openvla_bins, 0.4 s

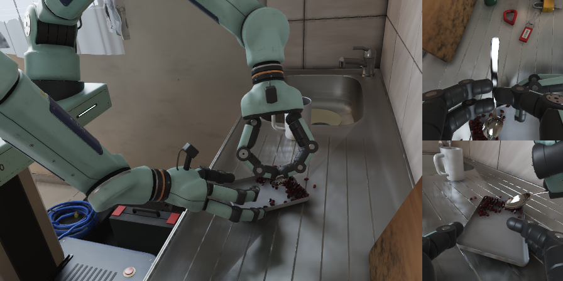R 63 105 727, 85 12 52, 46 34 -82, 86, tips 0 -59 176, 15 31 176, -15 67 177. L 128 67 632, 11 99 -8, -99 12 10, 0, tips 0 14 159, 15 -8 160, -15 -8 160. Camera 469, -11 -88 -47

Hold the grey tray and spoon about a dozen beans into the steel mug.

128 128 128 128 128 128 118 128 128 128 128 128 128 128 128 128 130 135 132 107 123 119 1 128 127 127 128 128 128 128 128 128
